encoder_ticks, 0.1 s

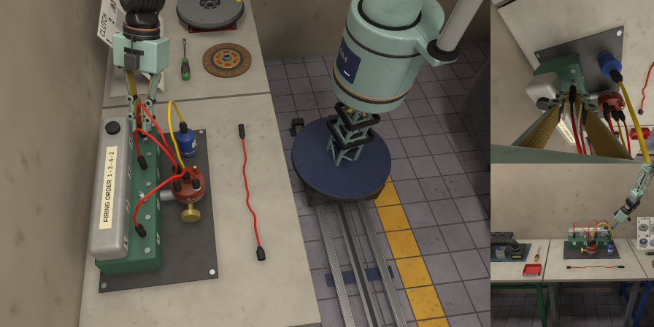R joints 2 45 110 71 25 -123, 858 103 173, 28 39 -88, -82 58 -1, 15. Torso joints 222. Base. Camera 809 826 991, -19 -51 -84, -94 34 0
2072,2561,3295,2859,2329,649,15,222,0,0,2048

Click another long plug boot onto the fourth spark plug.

2071,2572,3293,2870,2324,638,0,221,0,0,2048
